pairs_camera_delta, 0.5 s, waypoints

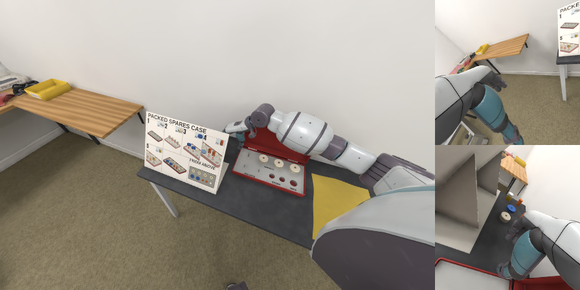R 83 -6 824, 0 68 74, -86 -38 35, 62, tips 22 17 153, 30 99 154, 6 99 154. L -634 233 290, 0 67 74, 38 69 -62, 119, tips 21 13 152, 30 -130 154, 6 -130 154. Base. Head -22 48. Camera 1485, 0 -67 -74

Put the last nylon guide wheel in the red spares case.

R: position x=-171 y=-29 z=+59 rotation rx=+0.3 ry=-9.0 rz=-9.9 thumb thumb_x=+0 thumb_y=+0 thumb_z=+0 index index_x=+0 index_y=+0 index_z=+0 middle middle_x=+0 middle_y=+1 middle_z=+0 | L: position x=+0 y=+0 z=+0 rotation rx=+0.1 ry=+0.1 rz=-0.1 | head pan=+0.1 tilt=+0.0
